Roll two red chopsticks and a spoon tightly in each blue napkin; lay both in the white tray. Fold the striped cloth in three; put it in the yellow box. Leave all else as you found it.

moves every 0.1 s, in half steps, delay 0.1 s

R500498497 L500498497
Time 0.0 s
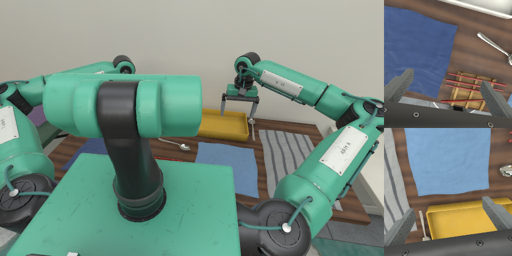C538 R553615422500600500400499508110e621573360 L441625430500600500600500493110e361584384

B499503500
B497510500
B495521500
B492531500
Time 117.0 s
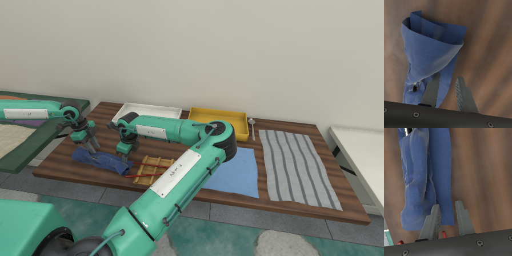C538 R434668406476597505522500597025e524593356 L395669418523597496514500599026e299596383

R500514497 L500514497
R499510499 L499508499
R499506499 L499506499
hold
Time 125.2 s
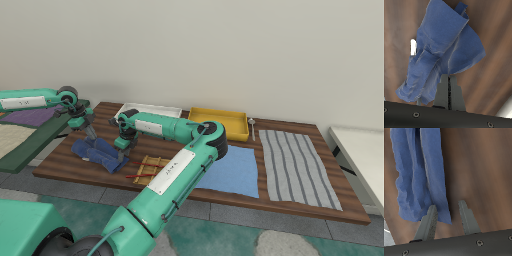C538 R429670410473596494531514594036e519597361 L393655425524597497515500599002e299593382

hold
hold
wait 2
R499498496500502500495
R499500493
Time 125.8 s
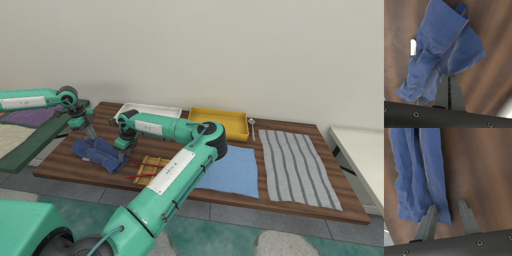C538 R429670410473596494531514594036e519598361 L393655425524597497515500599002e299593382

R499500493500500500495
R499500493
R497500494500500500495
R497500494
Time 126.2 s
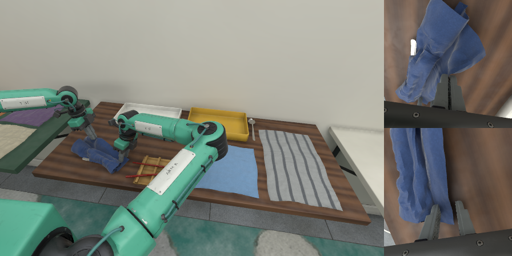C538 R429671409473596494531514594026e520598361 L393655425524597497515500599002e299593382

R497500492500500500495
hold
R499498496500500500495
hold
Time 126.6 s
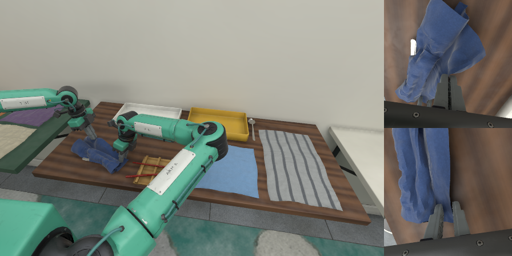C538 R428671408473596494531514594016e520598361 L393655425524597497515500599002e299593382

R500498497500500500497
hold
R499498499503500500497
hold
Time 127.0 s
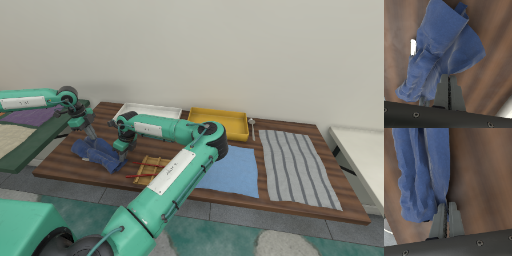C538 R428671408473596494531515594005e520598361 L393655425524597497515500599002e299593382

R500498497500500500500
hold
hold
R500500500500500500505
hold
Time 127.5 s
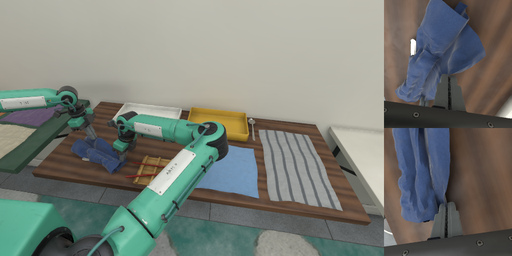C538 R428671408473596495531514594002e520598361 L393655425524597497515500599002e299593382

R500498497
R499496499
R500484508503496500500 L497494500
R501474518504494499500 L493492504
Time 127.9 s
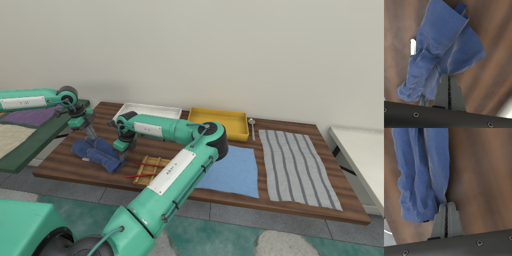C538 R428671408473596495531514594002e520598361 L393655425524597496515500599002e299593382

R501468521506492497500 L490492504
R501468521507492499500 L490492504
R501468521507492499500 L492492503
R501468521507492499500 L492492503
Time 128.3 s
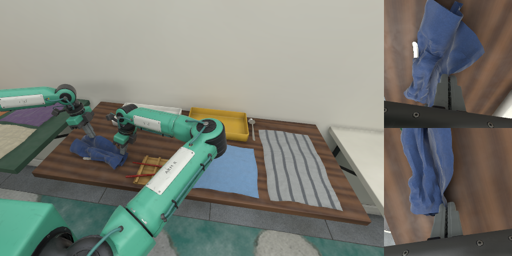C538 R429664413474597498526509596002e519595361 L391654427524597497515500599002e298593382

R501468521507492499500 L492492503
R503468523507492499500 L492492506
R501468521506492497500 L492494506500498500500
R501468521504494499500 L492494503
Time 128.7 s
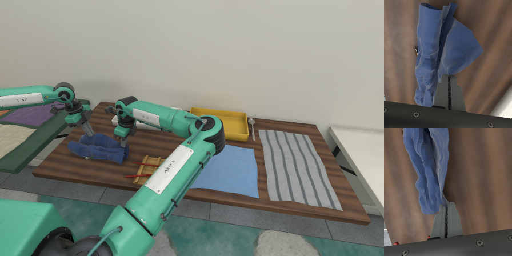C538 R429657418475597501519504598002e517593362 L390653428524597496515500599002e297593382

R501468521506494500500 L490492504
R501470518507492499500 L493490504
R500470511 L496482501
R500470506 L499474501
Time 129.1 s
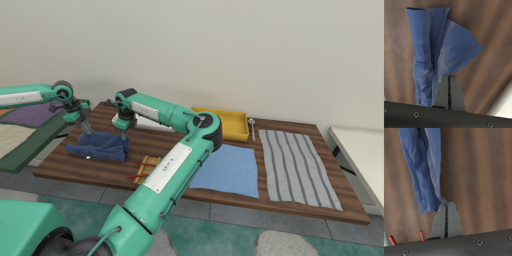C538 R430651423476597503514500599002e515591363 L388651429524597496514500599002e296592381

R501470501 L500470500
R500470500 L500470500
R500470500 L500470500
R500470500 L500470500
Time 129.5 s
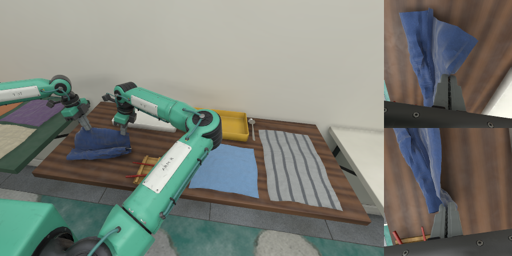C538 R430644424476597504514500599002e515588362 L388645430524597497514500599002e297590381

R500470500 L500470500
R500472500 L500474500
R500482500 L500484500
hold
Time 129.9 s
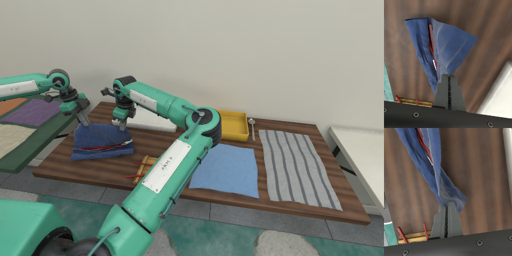C538 R430639424476597504514500599002e514586362 L388639430524597497514500599002e297588380

L500498497
R500498497
hold
hold
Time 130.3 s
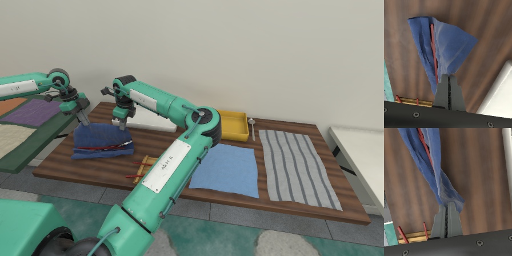C538 R430638424476597503514500599002e514586362 L388639430524597497514500599002e297587380

hold
hold
hold
hold
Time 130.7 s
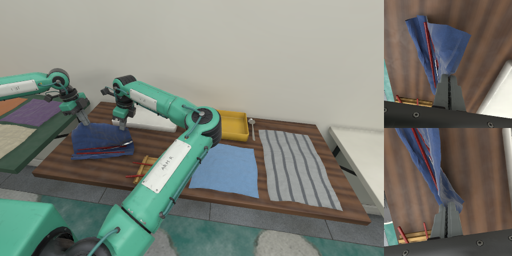C538 R430638424476597503514500599002e514586362 L388639430524597497514500599002e297587380

hold
hold
hold
hold
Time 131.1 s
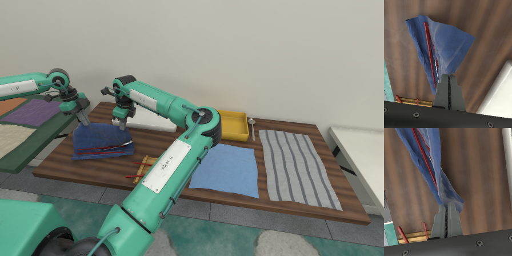C538 R430638424476597503514500599002e514586362 L388639430524597497514500599002e297587380

hold
hold
hold
hold
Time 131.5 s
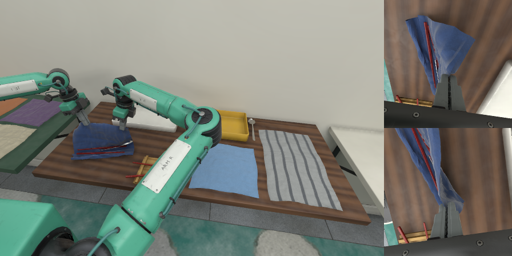C538 R430638424476597503514500599002e514586362 L388639430524597497514500599002e297587380

hold
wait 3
R501500507 L501500507
R500502517499500501500 L501502516499500501500
R500504523 L501506521
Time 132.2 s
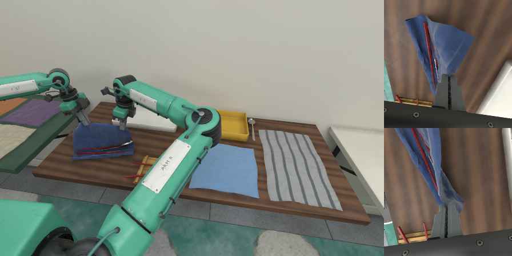C538 R430638425476597503514500599002e514586362 L388639431524597497514500599002e298588380

R503506525497500500500 L501508524497500500500
R503506528 L501508527
R501508530 L503510528
R503512531499500501500 L503514528499500501500
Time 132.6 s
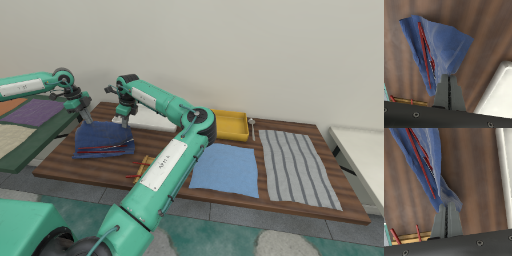C538 R430640431476597501514502599002e510588365 L388641437524597494514502599002e302590383

R504516533497500500500 L503518528497500500500
R504518533 L504520530
R501522533500500500500 L501522530500500500500
R503524531499500501500 L501526527499500501500
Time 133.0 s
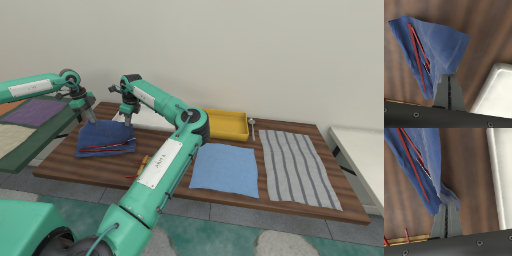C538 R431644439476597500514504599002e506591368 L389645444524597493514504599002e307593385

R501526530 L504528527
R503528528499500499500 L503528528499500501500
R501530527499500499500 L501530524497500500500
R503530525499500501500 L501530521
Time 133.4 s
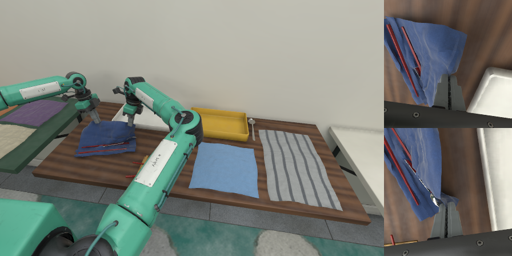C538 R431650446475597498514506599002e501596372 L390652450523597491515506599002e313597387

R501532521499500501500 L503532520
R503532520 L503530520499500501500
R503532517499500499500 L501530518
R501530516497498500500 L501528516
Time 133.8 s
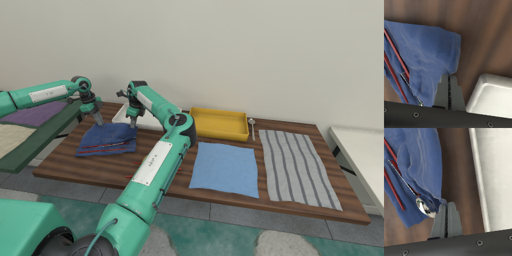C538 R432658452475597497515507599002e496601375 L390659455523597489514508599002e318602389

R501530513 L500526514499500499500
R499526510500500500500 L500526514497500500500
R501526507 L501522513
R501524504497500500500 L501518510499500501500
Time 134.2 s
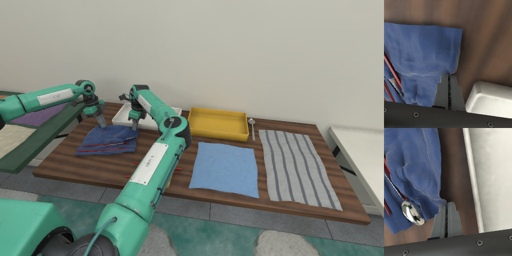C538 R432665455475597495514509599002e492605376 L390666459523597487514509599002e323606390

R500518503 L500516506
R499508501 L500510503
R499500499500500500500
hold
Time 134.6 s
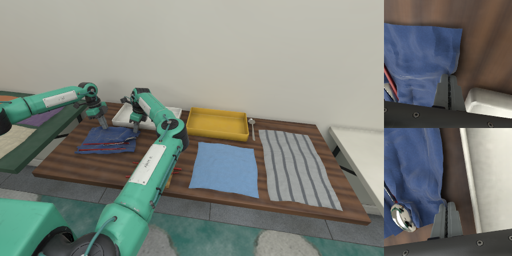C538 R432669457475597493514510598002e490608377 L390670461522597486514510598002e326609391

hold
hold
hold
hold
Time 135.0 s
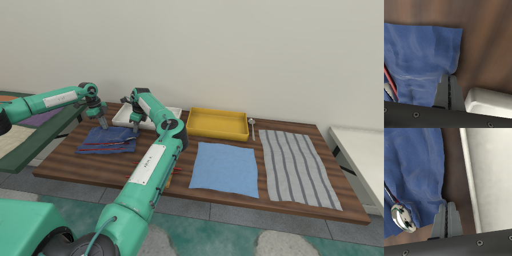C538 R432669457475597493514510598002e490608377 L390670461522597487514510598002e326609391

hold
hold
hold
R500498497500500500512
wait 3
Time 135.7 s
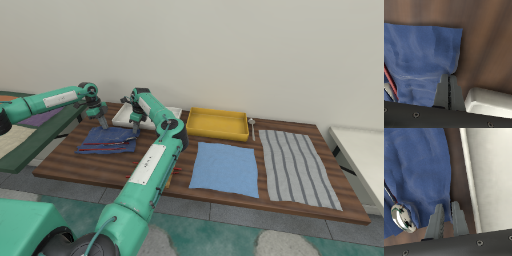C538 R432669456475597493514511598014e490608377 L390670461522597487514510598002e326609391

R501494499500500500504
R501480501
R499470501501498501506
R496470496503492500500
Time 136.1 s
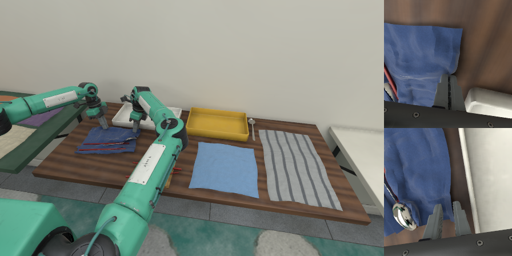C538 R432667457475596493514511598024e489607377 L390670461522597487514510598002e326609391

R496472487503488500500
R490472479503486500500
R482476470504486501500
R477482463506486500500
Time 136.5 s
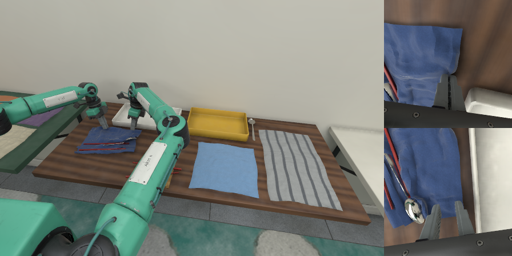C538 R431661454475597493505508600024e491604377 L390670461522597487514510598002e326609391

R476486459504486499500
R473490459503486500500
R472496458503486500500
R475500458504486501500
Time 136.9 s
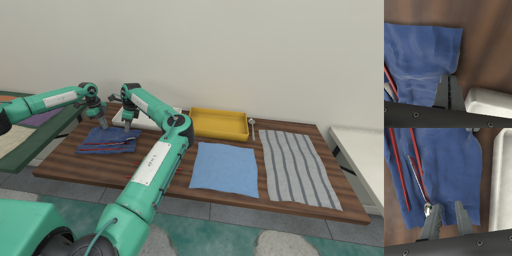C538 R425659446476597494494505600024e495602375 L390670461522597487514510598002e326609391

R477502458504486501500
R477504460503486500500
R480506466503486500500
R486510472503486500500
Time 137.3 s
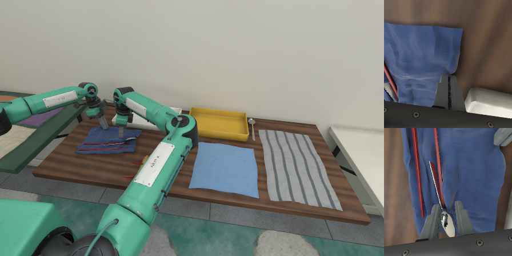C538 R420660437476597494483502599024e498601374 L390670461522597487514510598002e326609391

R492508477501488501500
R496504487501494501500
hold
hold
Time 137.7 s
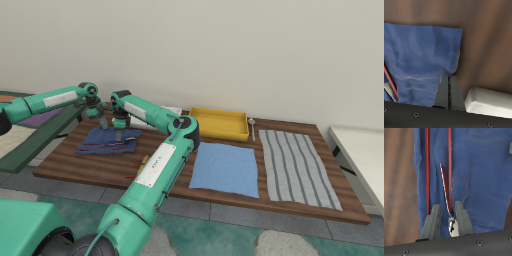C538 R418661434476597494476500597024e500602373 L390670461522597487514510598002e326609391

R500506497501500493497
R500514497503500486500
R499514496504500484500
R501514496506500483497
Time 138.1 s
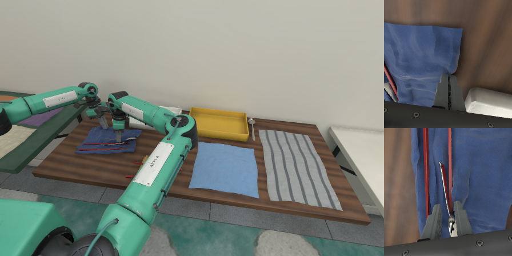C538 R418664433483598496476500597021e498601374 L390670461522597487514510598002e326609391

R501516496506500483500
R500516497504500484500
R501518499501500490500
R501518499
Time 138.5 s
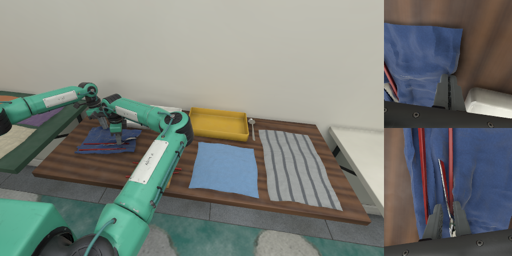C538 R418668433494600499476500597018e494600375 L390670461522597487514510598002e326609391

R500510497
R500502497
hold
hold
R500498500500500500497
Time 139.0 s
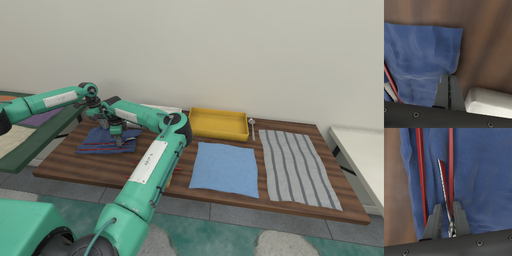C538 R418670433495600499477500597018e493601376 L390670461522597487514510598002e326609391

hold
R500498497500500500497
hold
R500498497500500500497
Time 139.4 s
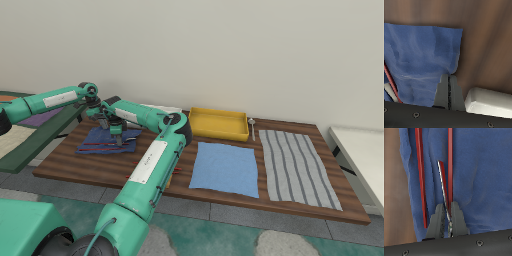C538 R418670433495600498476500597012e493601376 L390670461522597487514510598002e326609391

hold
R499498499500500500497
hold
hold
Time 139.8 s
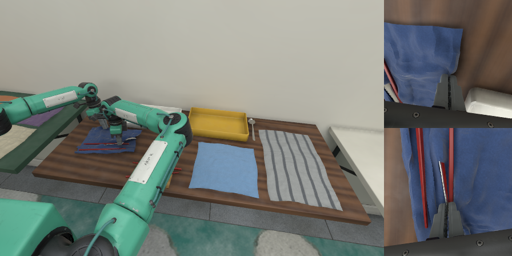C538 R418670433495600498477500597004e493601376 L390670461522597487514510598002e326609391

hold
hold
R501500499500500500507
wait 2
R500500497
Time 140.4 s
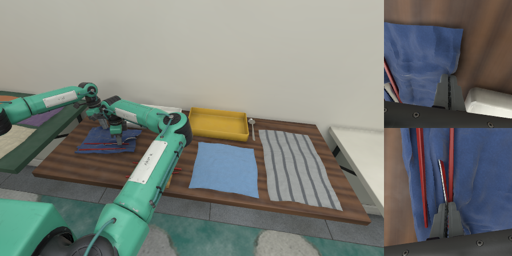C538 R418670433495600499477500597004e493601376 L390670461522597487514510598002e326609391

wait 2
R503496497
R504492499
R508490500
R513492501500500500506
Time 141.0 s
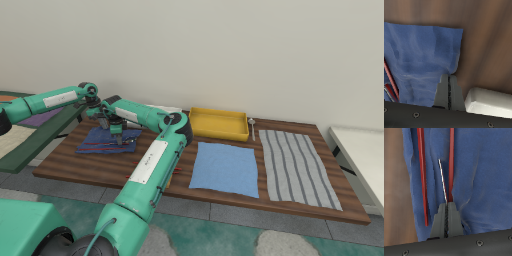C538 R419669433495600498477500597003e493600376 L390670461522597487514510598002e326609391

R514492503
R517494503
R518494501
R520494503
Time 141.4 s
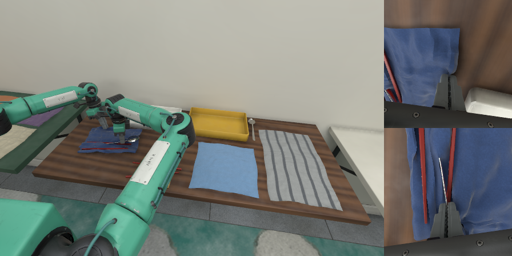C538 R422668434495600498477500597003e495600375 L390670461522597487514510598002e326609391

R520496503
R520496503
R520494503
R520492503
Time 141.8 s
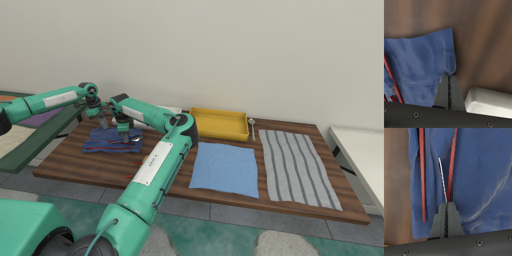C538 R427667435495600498476500597002e498600374 L391670461522597487514510598002e326609391

R518492501
R516490501
L497498497500500500500
R504496499
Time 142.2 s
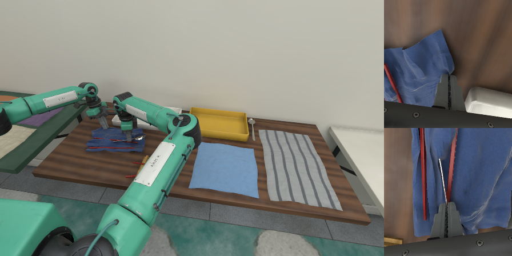C538 R430666436494600499477500597002e500600373 L391670461523597487514510598002e326609391

hold
hold
hold
hold
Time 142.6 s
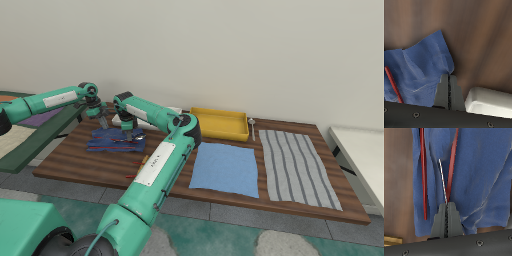C538 R430666436494600499476500597002e500599373 L391670461523596486515511598002e326609391

hold
hold
hold
hold
